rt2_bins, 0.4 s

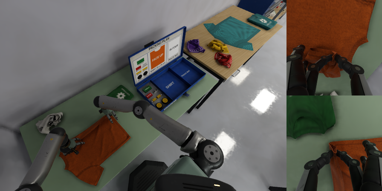R 697 -47 62, 6 0 -100, -100 -2 -6, 0, tips 0 -10 146, 23 78 145, 0 6 148, -23 78 145. L 621 304 58, 0 16 -99, -26 95 15, 0, tips 0 10 146, 23 -80 145, 0 -8 148, -23 -78 145. Base. Camera 203 31 1053, 39 -35 -85, -64 -77 3

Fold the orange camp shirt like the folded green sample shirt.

0 111 126 121 128 143 128 255 128 128 128 128 128 128 128 128 128 128 128 128 109 133 123 131 127 134 255 128 128 128 128 128 128 128 128 128 128 128 128 128 128 128
